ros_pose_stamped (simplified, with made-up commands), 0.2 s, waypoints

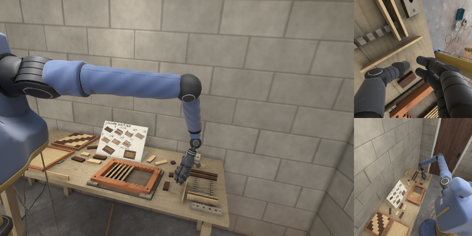R 220 -870 97, -27 33 -90, -59 69 43, 13, tips 0 -18 176, 15 17 178, -15 17 178. Base. Camera -637 -641 790, 94 -18 -29, -16 -98 9
pose: {position: {x: 0.2199, y: -0.8697, z: 0.0965}, orientation: {x: 0.338, y: -0.915, z: -0.207, w: 0.073}}
gripper: {position: 0.0126}
thumb: {thumb_x: 0.0000, thumb_y: -0.0185, thumb_z: 0.1765}
index: {index_x: 0.0152, index_y: 0.0167, index_z: 0.1780}
middle: {middle_x: -0.0152, middle_y: 0.0166, middle_z: 0.1779}
base: {forward: 0.0000, left: 0.0000, turn_left: 0.000}

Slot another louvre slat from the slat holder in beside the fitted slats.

pose: {position: {x: 0.2000, y: -0.9168, z: 0.0919}, orientation: {x: 0.412, y: -0.891, z: -0.172, w: 0.080}}
gripper: {position: 0.0122}
thumb: {thumb_x: 0.0000, thumb_y: -0.0177, thumb_z: 0.1764}
index: {index_x: 0.0152, index_y: 0.0173, index_z: 0.1780}
middle: {middle_x: -0.0152, middle_y: 0.0165, middle_z: 0.1779}
